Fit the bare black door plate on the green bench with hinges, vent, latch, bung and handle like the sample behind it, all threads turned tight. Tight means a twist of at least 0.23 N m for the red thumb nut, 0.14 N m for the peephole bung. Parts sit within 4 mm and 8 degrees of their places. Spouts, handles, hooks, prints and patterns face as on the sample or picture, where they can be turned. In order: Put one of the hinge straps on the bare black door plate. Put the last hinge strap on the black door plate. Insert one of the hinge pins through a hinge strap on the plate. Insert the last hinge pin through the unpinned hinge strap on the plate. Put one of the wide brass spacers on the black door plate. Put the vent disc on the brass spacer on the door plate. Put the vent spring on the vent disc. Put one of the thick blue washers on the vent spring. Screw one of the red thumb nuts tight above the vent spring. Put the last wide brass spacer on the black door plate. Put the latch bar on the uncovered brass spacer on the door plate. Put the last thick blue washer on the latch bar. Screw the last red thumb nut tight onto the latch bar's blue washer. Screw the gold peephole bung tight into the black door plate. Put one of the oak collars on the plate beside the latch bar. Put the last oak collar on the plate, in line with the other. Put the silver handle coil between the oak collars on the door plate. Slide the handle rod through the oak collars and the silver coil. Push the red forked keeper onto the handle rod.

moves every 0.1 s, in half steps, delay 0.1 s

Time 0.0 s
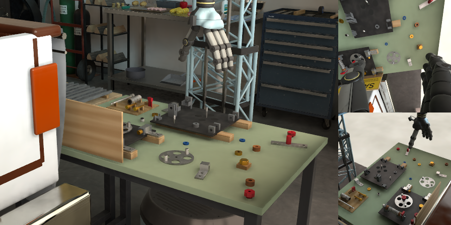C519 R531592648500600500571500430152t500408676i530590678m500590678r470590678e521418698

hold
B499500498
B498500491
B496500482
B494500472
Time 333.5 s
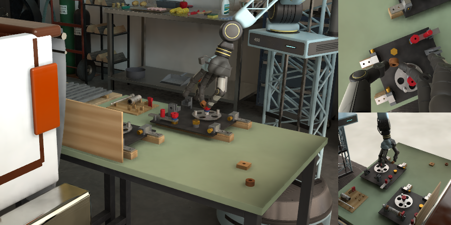C519 R538642699467592478444499583022t500475675i530595676m500520678r470595676e640497740

R479500530492492512500e451464529
R483502526494492510500e482490508
R483502524494492508500
R481502522492492510500t500507498i500499500m500490497
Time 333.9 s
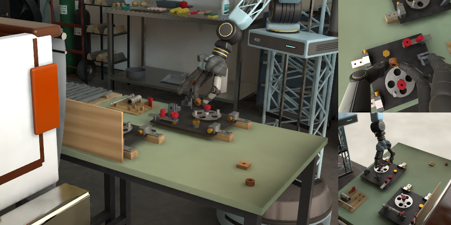C519 R534642705462588471439500579022t500475675i530595676m500520678r470595676e634494743

R475504529490490512500t500505499m500492498
R471504535488486514500t500504499i500502499m500493498r500502499
R465504541484484518500t500506499m500491497e533586449
R457506549480484520500t500507498m500489496r500501500e513600446
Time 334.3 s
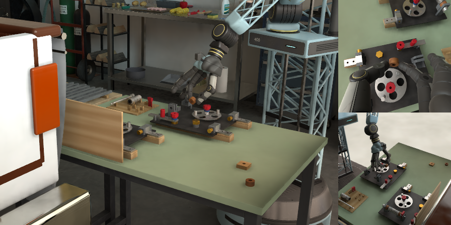C519 R527643712457581459431500573023t500474676i530595676m500520678r470596675e641507734

R453510555477480521500t500508498i500500501m500488496r500499501e479606447
R451514559475480521500t500509497m500486495e437588461
R453520559476480519500e411582472
R463520547480484516500
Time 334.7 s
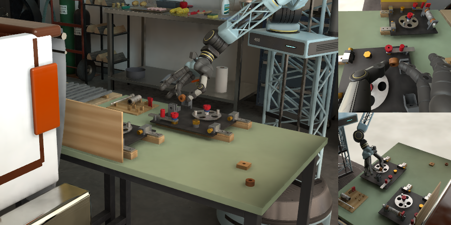C519 R515646725453564439420500561022t500475676i530596676m500520678r470595676e630526726

R473518533484488512500t500509497
R486512520490492506500i500500499
R494508510494496502500
Rt500506498i500499500m500490496r500499500
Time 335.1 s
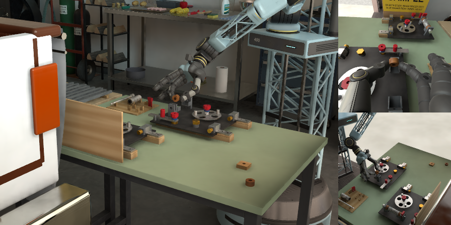C519 R513648728454558433418500557022t500475676i530595676m500520678r470595676e620535724

R500500500t500503499m500494498r500500499
Ri500503499r500503498
Rt500504499i500505498r500506497
Ri500506497r500506498
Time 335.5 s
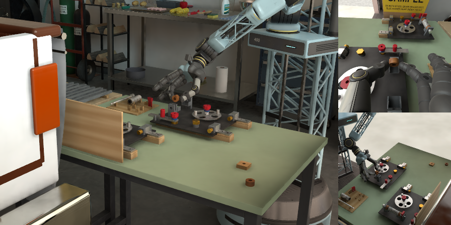C519 R513648728454558432418501557023t500474676i530597675m500520678r470597675e620536724

hold
Ri500503498r500503499
hold
hold
R500504502
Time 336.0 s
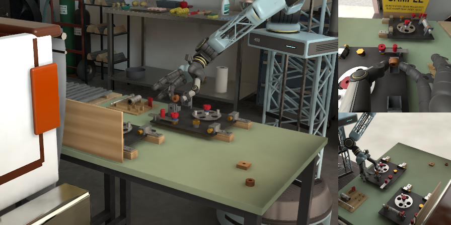C519 R513648728454558432418501557023t500474676i530602673m500520678r470602673e620536724

R500508502500504500500
R498514502
R500520500500504500500
R500524500
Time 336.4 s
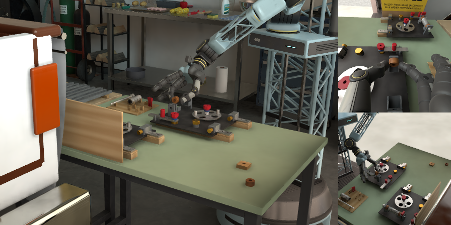C519 R512651729452558434419501559023t500474676i530602673m500520678r470602673e620538724

R500522500
R498516500
R498512498
R498506496
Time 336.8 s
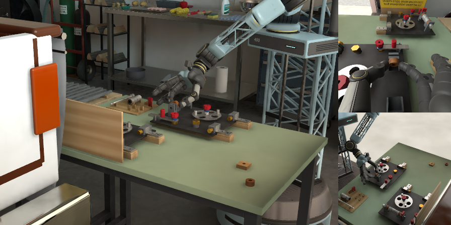C519 R512654728452558434419501559023t500474676i530602673m500520678r470602673e619540723

Rt500505498m500492497
Rt500506498i500497501m500491497r500497501
Rt500507498i500496502m500489497r500496502
R498504498t500508498i500495503m500488496r500495502
Rt500509497m500486495r500496502
Rt500508498m500488496
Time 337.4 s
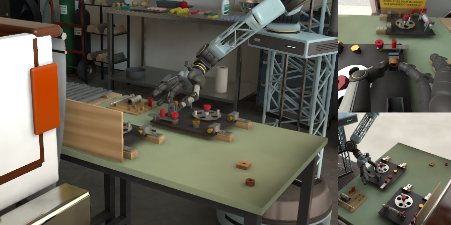C519 R512655728452558434419501559022t500474675i530598675m500520677r470598675e619540723

Rt500503499i500500499m500495499r500501500
Rt500499500i500502499m500501500r500502499
Rr500502499
Rt500499500i500502499m500501500
Rt500499500m500501500
Rt500497500m500503500
Rt500495500m500505500
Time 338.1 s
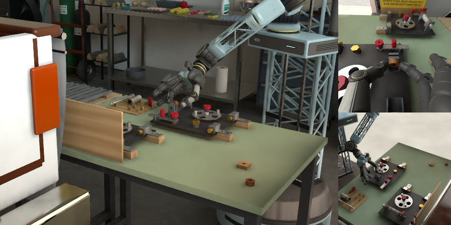C519 R512655728452558434419501559025t500473675i530598674m500522677r470598675e619541723

Rt500494501m500506501
Rt500495500m500505501
Rt500499500i500503498r500504498
R500490500t500501500i500513493r500515491e506496500
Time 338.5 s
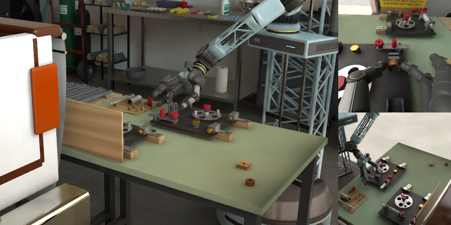C519 R512655728452558434419501559036t500468676i530599674m500527678r470598675e618541723

R502480500i500519488r500516490e512486500
R504468496i500518488m500501500r500516489e514474504
R506462490i500512491r500512491e518464506
R513464470502498500500i500508494r500509493e532462507
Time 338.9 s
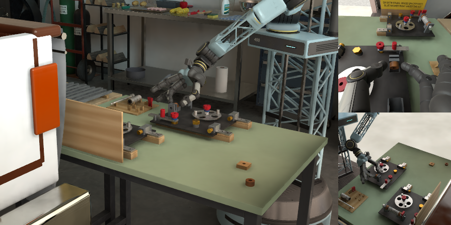C519 R512650727452558434419501559036t500469676i530617663m500528678r470615664e622536724

R521470446502494498500i500505496r500506495e546464503
R528480425502494498500i500504497r500504497
R530488413504494500500r500503498
R534494407504494500500
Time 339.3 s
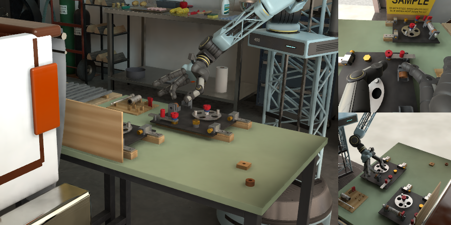C519 R517645714455559433417501556036t500469676i530624657m500528678r470624658e632529725

R534494407502494498500
R534494407502492498500e544488503
R534498407504492500500e544496501
R534500405504494500500e538494503
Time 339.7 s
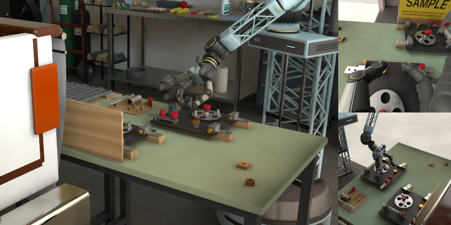C519 R525644694459561432414500551036t500469676i530625657m500528678r470625657e642526725

R534498407502494500500e532494503
R532498409502492500500e524496503
R534500407502492498500e524500501
R534502405504494498500e518502500
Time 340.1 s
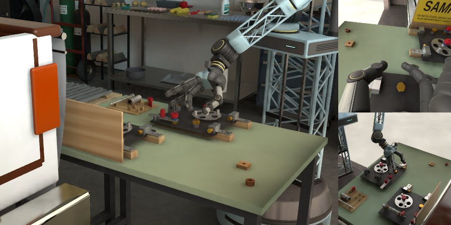C519 R533644673463563431412499547036t500469676i530625657m500528678r470625657e648525726

R534502407504494500500
R534502407502494500500
R532504407502492500500
R534506407502492500500
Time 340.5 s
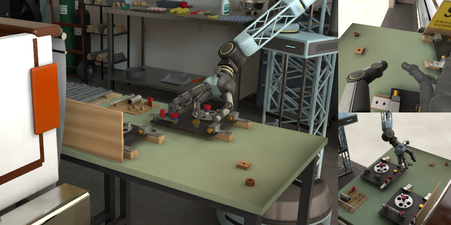C519 R541644652467565431409498542036t500469676i530625657m500528678r470625657e649526726

R534504409502494500500
R534506409504494498500
R532506407504492498500e484516494
R530508407502492500500e484522492
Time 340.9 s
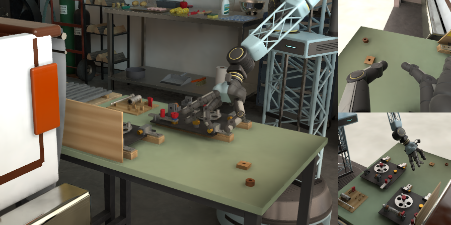C519 R548646631471567432407498538036t500469676i530625657m500528678r470625657e647528725

R536512407502492500500
R534514409502494500500
R530514411502494500500
R532518411502492500500e460534491
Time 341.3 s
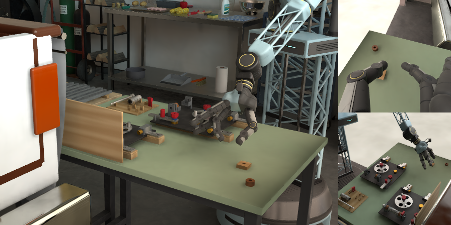C519 R556649611474568432406497533036t500469676i530625657m500528678r470625657e640533723

R532522413502492500500e462546489
R530528417502494498500e470560487
R530532419502494498500e482580484
R524532433502494500500
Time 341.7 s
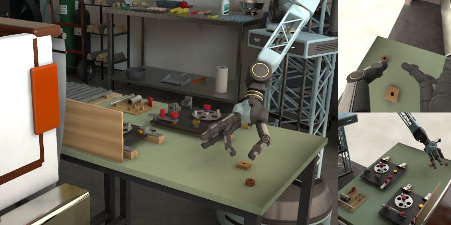C519 R563654592478570432404497528036t500469676i530625657m500528678r470625657e634546720

R519532450502494500500
R511520472
R504510490
R500502498
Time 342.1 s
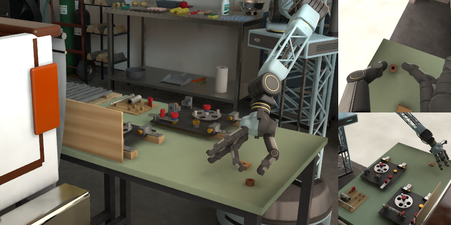C519 R567659583480571432403496525036t500469676i530625657m500528678r470625657e633557719

hold
hold
hold
hold
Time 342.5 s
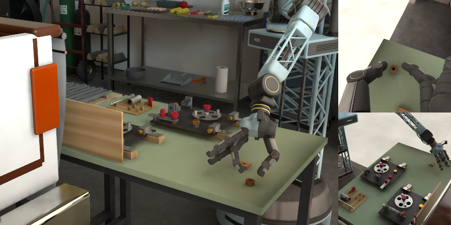C519 R567660583480571432403497525036t500469676i530625657m500528678r470625657e633557719

hold
R500506502
R500516504
R500524504
R502528502
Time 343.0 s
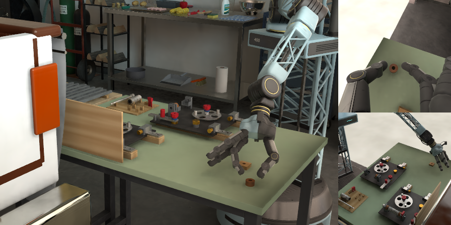C519 R567663583480571432403496525036t500469676i530625657m500528678r470625657e632559718

R502526500
R500522500
R498516502
R498510502
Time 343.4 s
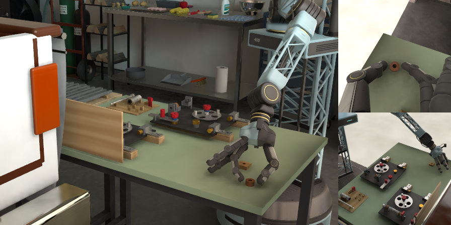C519 R567668583480571432403497525036t500469676i530625657m500528678r470625657e631562718

hold
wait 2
Rt500501500m500499500
Rt500504500m500496500
hold
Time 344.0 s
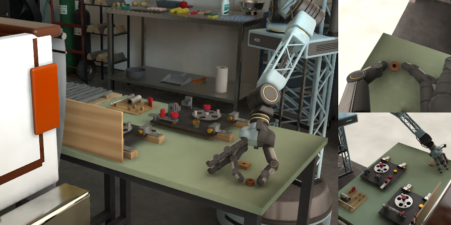C519 R567668583480570432403497525036t500469676i530625657m500528678r470625657e631562718

Rt500504500m500496500
Rt500504500m500496500
Rt500505500m500496500
Rm500496500
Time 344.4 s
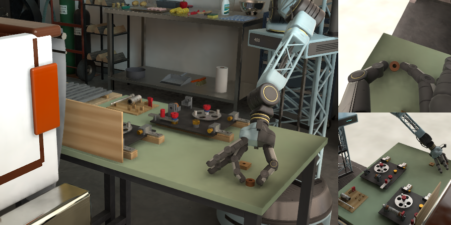C519 R567668583480570432403497525028t500472676i530625657m500523678r470625657e631562718

Rt500505500m500496500
R498506502t500502499m500497499
Rt500505498i500496503m500492497r500497502
Rt500509497i500493506m500487495r500493506
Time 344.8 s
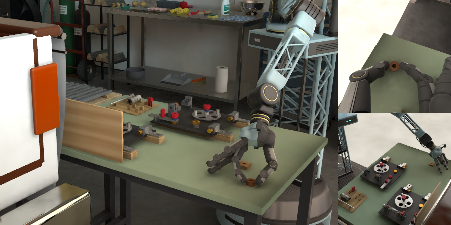C519 R567668583480570432403497525025t500473676i530625657m500521678r470625657e631562718

Rt500510497i500493506m500487495r500493506
Ri500492506m500487495r500492506
Ri500492506r500492506
Ri500492506r500492506
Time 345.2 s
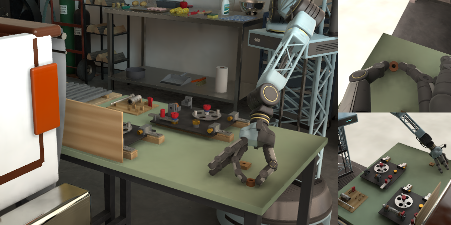C519 R567668583480570432403497525023t500474676i530615665m500520677r470618663e631562718

Ri500492505r500492506
Ri500492505
Ri500492505r500492506
R502502500i500492505
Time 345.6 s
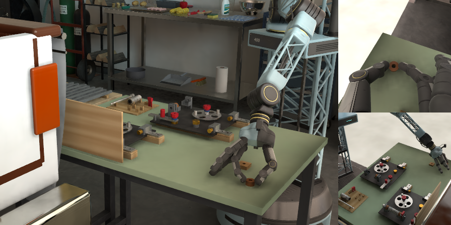C519 R566668583479570432403496525022t500474676i530606671m500520677r470617664e631562718

R500494500
R500480502502498498500
R500464508504500498500t500510497r500492505e512474500
R493448524508502498500t500507498i500499500m500492498r500493504e526458503
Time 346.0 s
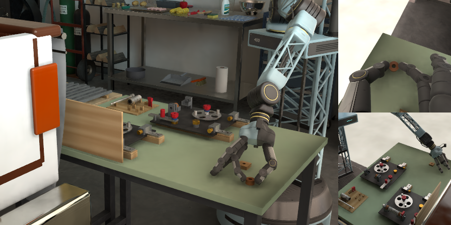C519 R567665584480571433403496525022t500474676i530600675m500520677r470610668e632559718

R489440542514502496500t500504499i500500499m500496499e526444505
R481440560520504492500i500501499m500494499r500496502e526444507
R474446577524506493500t500505498i500499500m500492497r500495502
R474456587526506493500t500506498i500497501m500490496r500495503
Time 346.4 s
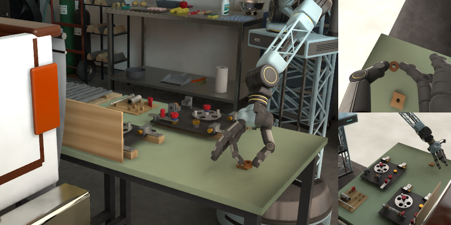C519 R563652596481580444404497527023t500474676i530599674m500521678r470603673e638546720

R472462593528506491500t500507498m500489496r500494503
R470470595528506491500t500508498i500498501m500488496r500494503e508464508
R472474595528504491500t500509497i500499501m500486495r500496501e504472506
R474478595530504491500i500499501r500497501
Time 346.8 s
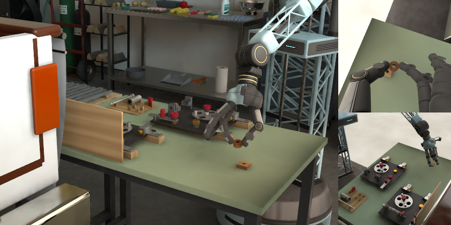C519 R558646614484590458405497530022t500475675i530596675m500520678r470597676e640536722

R470480597528506491500
R470486597528506491500i500499500
R470486597528506489500e484490504
R470490597528506489500
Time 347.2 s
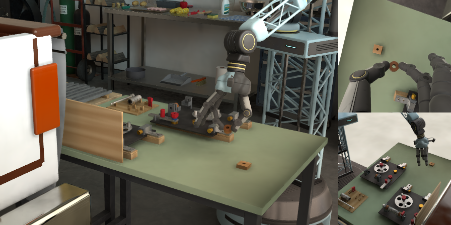C519 R551642635489597477406497533022t500475675i530595676m500520678r470595676e638531724

R470490597528504489500
R470490597528504489500
R470492599528506489500e474500501
R470496597528506489500e472508499
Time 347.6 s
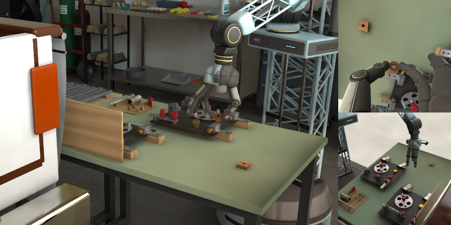C519 R545640657497600497407498536022t500475675i530595676m500520678r470595676e633528725

R470498597528506489500e468510499
R468498599526504487500e464508501
R470498599526504487500
R470502599526506487500
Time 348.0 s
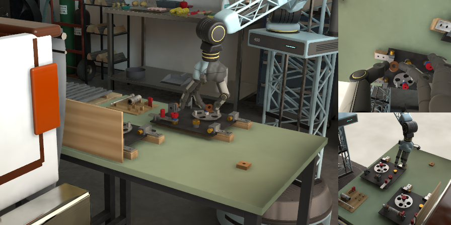C519 R538639681506598518408499540022t500475675i530595676m500520678r470595676e626529725

R470504597526506489500
R468504597526504489500e462524499
R470506597526504487500e458530499
R470510599526506487500e454534499
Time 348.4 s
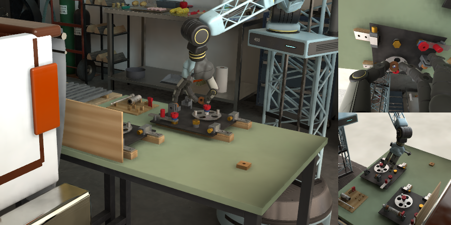C519 R532640700514593533410499543022t500475675i530595676m500520678r470595676e617533725

R470510599526506487500e452532501
R470512597526504485500e450536503
R470516595526504485500e448544503
R472522591524506487500e450548503
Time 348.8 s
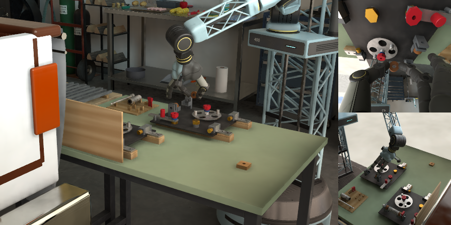C519 R526642721525583549411500547022t500475675i530595676m500520678r470595676e607540726

R474524585522506489500
R478522570518504490500t500507498m500488496
R485518550514502492500t500504499m500493497
R493512526508500494500t500503499i500503499m500494498r500503499
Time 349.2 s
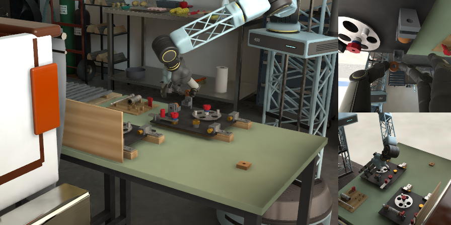C519 R521647738534573559413500550022t500475675i530595676m500520678r470595676e598548727

R496506510i500505498r500505498
Ri500505498r500505498
Ri500504498r500504498
R502500500
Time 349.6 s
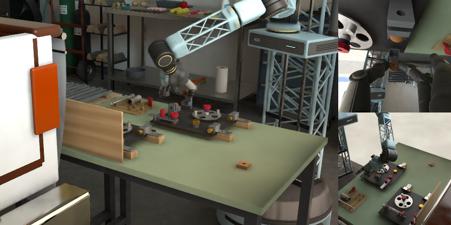C519 R520648741535571561413500550023t500474675i530599674m500521678r470599674e597550727

hold
Ri500502499r500502499
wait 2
R500504502
R502510502500498500500
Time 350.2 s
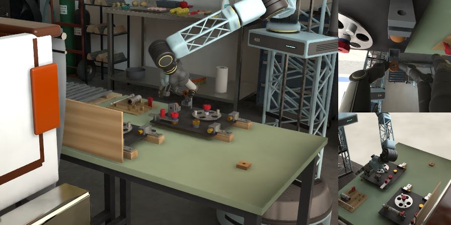C519 R520648741535571561413500550023t500474675i530602673m500521678r470602673e597550727

R504516502
R504520502500498500500
R500522502
R500520502
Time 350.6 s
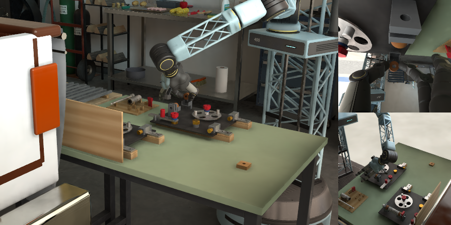C519 R521652741534571562413500549023t500474675i530602673m500521678r470602673e597552727

R500516502
R502510502
R502506504
R504504504t500505499i500499500m500492498r500499500
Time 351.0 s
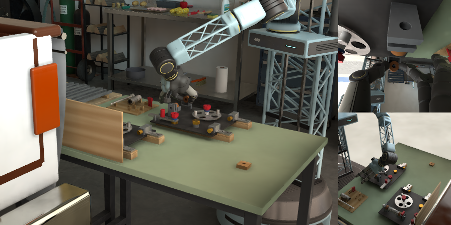C519 R521654742534571562413500549023t500474675i530602673m500521677r470602673e597553727

Ri500497502m500491497r500497502
Rt500507498i500495502m500489496r500495502
Ri500495502m500488496r500495502
Rt500508498i500496502m500487496
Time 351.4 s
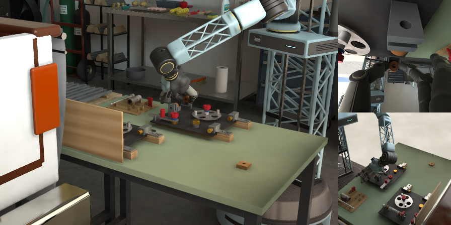C519 R521654742534571562413500549023t500475675i530597675m500520677r470597675e597553727

Rt500507498m500489497
Rt500502499i500501500m500496499r500501500
Rt500499500i500502499m500501500r500502499
hold
Rt500499500m500501500
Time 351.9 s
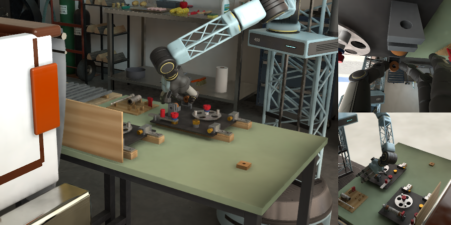C519 R521654742534571562413500549025t500474675i530598675m500522677r470598675e597553727

Rt500498500
Rt500496500m500503500
Rt500495500m500504500
Rt500495500
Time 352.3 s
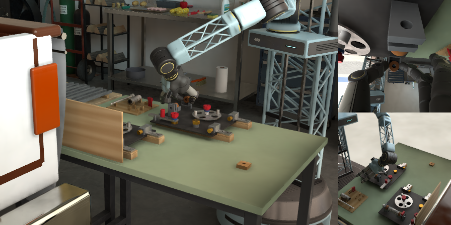C519 R521655742534571562413500549029t500471675i530598675m500523677r470598674e597553727

Rt500499500m500504501
Rt500501500m500503501
R500488500m500501500e508498498
R498476500t500501500i500511494m500501500r500511495
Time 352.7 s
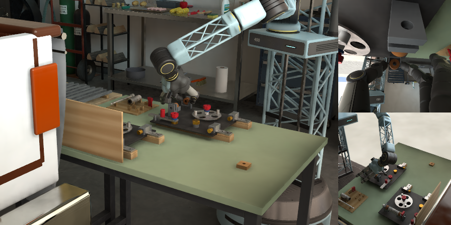C519 R521654742534571562413500549034t500470675i530598675m500527677r470598674e598553726

R494466502498500502500i500516490r500518489
R486460506494500504500t500499501i500518488m500501501r500519488
R476462515488500508500i500515489m500501501r500514490
R461468525482500512500t500501501i500513490m500500501r500511491
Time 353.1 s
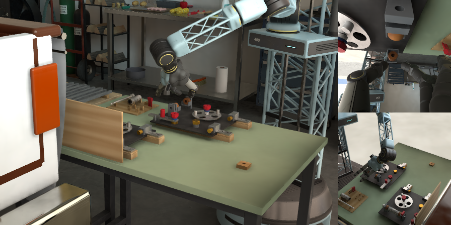C519 R518646743532575558413499548035t500469676i530616663m500528678r470619662e598545727

R449478537476500515500t500502499i500508494m500497499r500506495e492446516
R441486543472500519500t500506499i500500501m500492498r500500499e492444518
R441492545469500521500t500501500i500501499m500499500r500504496e485444522
R439494543469500521500r500502498
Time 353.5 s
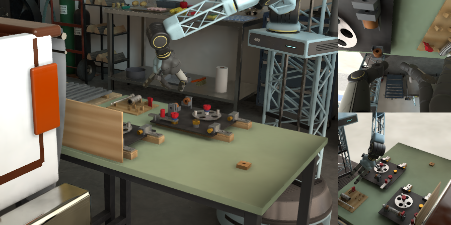C519 R506643751522589541413498549027t500473675i530623659m500523677r470622659e596533732

R439498545471502521500
R439502545471502521500
R439506545469500521500
R439506545469500521500e463452541
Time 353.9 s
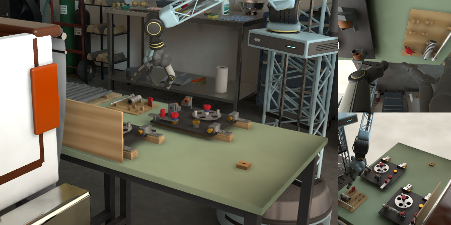C519 R491644760508598520414497550031t500471676i530624657m500526678r470624657e588521740

R441510545469500521500
R441516543469500521500
R441520543469502521500
R443524541471502521500e438464567
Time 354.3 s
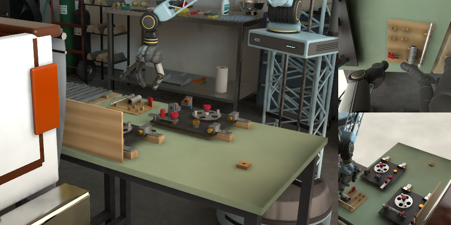C519 R478647769493600498414496552031t500471676i530625657m500526678r470624657e576512752

R449532537471500521500e436472569
R455536533471500521500e434478572
R465534527478502517500
R478528517484502514500
